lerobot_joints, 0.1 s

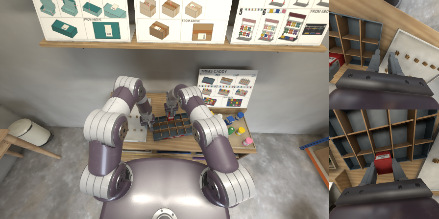R joints -19 73 11 59 0 37 6, 542 -21 926, 1 0 -100, -22 98 0, 43. L joints -9 45 38 85 -4 12 26, 428 131 932, 2 1 -100, -22 98 1, 26. Torso joints 890. Base. Camera 16 4 1755, 57 2 -82, 4 -100 0
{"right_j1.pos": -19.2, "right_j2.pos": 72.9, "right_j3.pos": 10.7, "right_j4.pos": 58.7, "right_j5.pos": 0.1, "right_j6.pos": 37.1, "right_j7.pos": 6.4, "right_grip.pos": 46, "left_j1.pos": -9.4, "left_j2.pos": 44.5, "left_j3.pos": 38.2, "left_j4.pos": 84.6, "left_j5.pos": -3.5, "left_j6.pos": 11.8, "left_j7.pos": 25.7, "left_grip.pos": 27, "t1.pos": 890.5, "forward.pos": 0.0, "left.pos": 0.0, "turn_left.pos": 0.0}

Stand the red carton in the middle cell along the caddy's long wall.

{"right_j1.pos": -19.3, "right_j2.pos": 76.0, "right_j3.pos": 10.6, "right_j4.pos": 56.4, "right_j5.pos": 0.1, "right_j6.pos": 36.1, "right_j7.pos": 6.5, "right_grip.pos": 34, "left_j1.pos": -9.5, "left_j2.pos": 44.5, "left_j3.pos": 38.2, "left_j4.pos": 84.6, "left_j5.pos": -3.5, "left_j6.pos": 11.7, "left_j7.pos": 25.7, "left_grip.pos": 27, "t1.pos": 890.6, "forward.pos": 0.0, "left.pos": 0.0, "turn_left.pos": 0.0}
